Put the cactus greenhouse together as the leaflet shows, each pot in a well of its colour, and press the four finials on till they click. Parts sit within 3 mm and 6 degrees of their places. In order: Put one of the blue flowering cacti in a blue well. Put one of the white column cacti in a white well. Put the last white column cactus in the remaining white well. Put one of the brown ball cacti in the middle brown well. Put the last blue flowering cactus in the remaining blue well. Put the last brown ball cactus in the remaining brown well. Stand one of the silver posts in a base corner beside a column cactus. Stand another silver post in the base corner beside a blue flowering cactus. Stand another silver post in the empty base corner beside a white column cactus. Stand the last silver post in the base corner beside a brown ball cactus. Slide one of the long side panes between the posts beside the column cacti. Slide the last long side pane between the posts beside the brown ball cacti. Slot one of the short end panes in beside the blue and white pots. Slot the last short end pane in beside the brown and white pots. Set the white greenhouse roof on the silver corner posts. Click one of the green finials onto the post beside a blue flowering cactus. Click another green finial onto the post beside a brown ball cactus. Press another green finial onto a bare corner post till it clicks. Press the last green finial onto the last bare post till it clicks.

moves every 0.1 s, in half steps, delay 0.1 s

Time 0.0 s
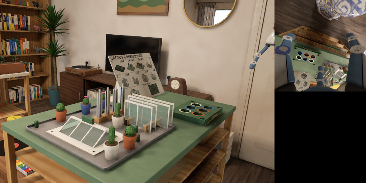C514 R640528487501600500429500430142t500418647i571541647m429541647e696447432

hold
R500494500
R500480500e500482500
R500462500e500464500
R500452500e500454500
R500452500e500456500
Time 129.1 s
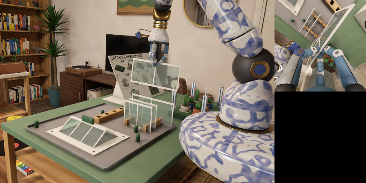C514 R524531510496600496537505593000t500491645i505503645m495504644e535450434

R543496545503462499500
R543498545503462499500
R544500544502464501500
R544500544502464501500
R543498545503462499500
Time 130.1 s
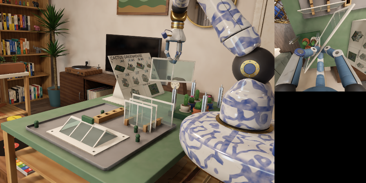C514 R547531534499600497468502595000t500491645i505503645m495504644e544454456

R544498544503462499500
R544498544503464499500
R543498545503464499500
R542500543503462499500
R544500544503462499500
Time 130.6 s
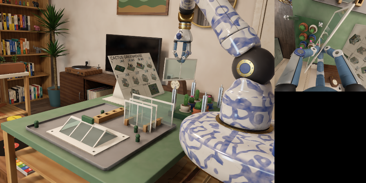C514 R559531546500600499438501578000t500491645i505503645m495504644e551458466

R542502543503464499500
R537512537501468498500
R529518530501474498500
R518514517502486501500
R506506506502494501500
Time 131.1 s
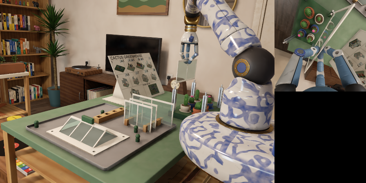C514 R567534555501600499420501560000t500491645i505503645m495504644e556463475

hold
hold
R500498500
hold
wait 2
R498508499503502499500
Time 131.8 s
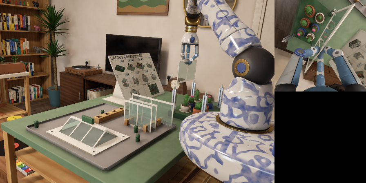C514 R567534555501600500419501559000t500491645i505503645m495504644e556463475

R496516500504504498500
R496518500
R500518500
R500512500
hold
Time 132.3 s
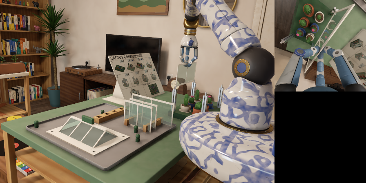C514 R567538555502600501420501560000t500491645i505503645m495504644e555463474

hold
hold
hold
R502504501
R502510501
R500512500
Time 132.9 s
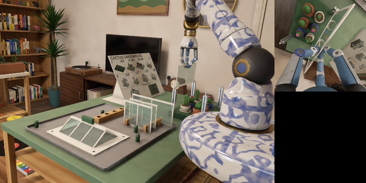C514 R567540555502600501420501560000t500491645i505503645m495504644e555464475

R500510500e492506502
R500506500
hold
hold
hold
hold
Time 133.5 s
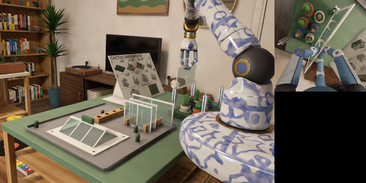C514 R567541555502600501420501560000t500491645i505503645m495504644e554465475

R500514500
R500530500
R500546500
R500556500
R500566500
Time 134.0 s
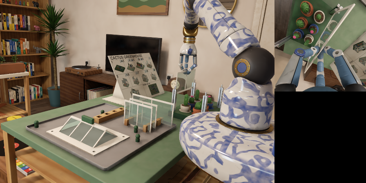C514 R567550555502600501420501560000t500491645i505503645m495504644e553467477

R500572500
R500564500
R501554498
R501538498
R500528500
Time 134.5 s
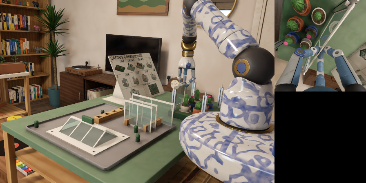C514 R567566555502600501420501560000t500491645i505503645m495504644e552472480

R500514500
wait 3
Rt500513492i483490487m516490488
R500498500t500499500i499500500m501500500
Ri501500500m499500500
Rt500499500i501501500m499501500
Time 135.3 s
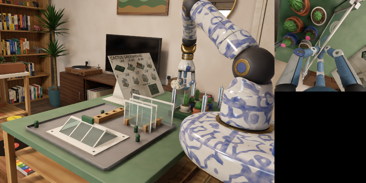C514 R567568555502600501420501560003t500488646i506505646m493505645e552473481

Rt500499499i501501499m499501499
Rt500498499i502501499m498501499
Rt500495500i506503500m495502500
R500486500t500494501i507504501m494503501e496498495
R500460500i507503501m494503502e497488489
R494444494500504500500t500498501i505502501m495502502e497476482
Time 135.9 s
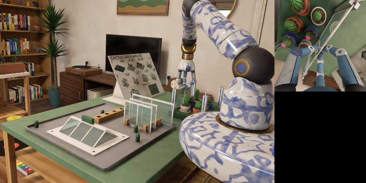C514 R567564555502600501420500560017t500482646i513509646m487508645e551472480

R487442486500514500500e493472475
R477456475499524502500e485474470
R468476468499530502500
R463490463500536500500
R462498462500538500500
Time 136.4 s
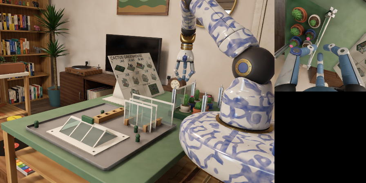C514 R561555549501600502433500574021t500481647i516509647m484509647e547465472

R462498462499538502500
R463500463499536502500
R462500462497536501500
R463500460497536501500
R463500460499538502500
